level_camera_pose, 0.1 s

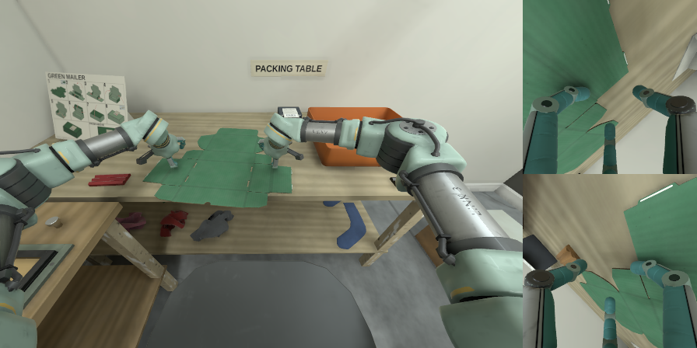R 52 418 583, -1 78 62, -86 31 -40, 71, tips 0 -45 147, 35 21 146, -39 23 147. L -362 418 579, -23 78 58, -95 -31 4, 71, tips 0 45 147, 35 -21 146, -39 -22 147. Base. Head 0 42. Camera 457, 0 67 74, 100 0 0
R513604396499578562414531460071t500500500i500500500m500500500 L409604395477578558405469504071t500500500i500500500m500500500 B500500500 E500500

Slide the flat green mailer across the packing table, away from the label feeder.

R514606387500582557414528458079i511505501 L410606386478582552404472505079i512495500 E501500
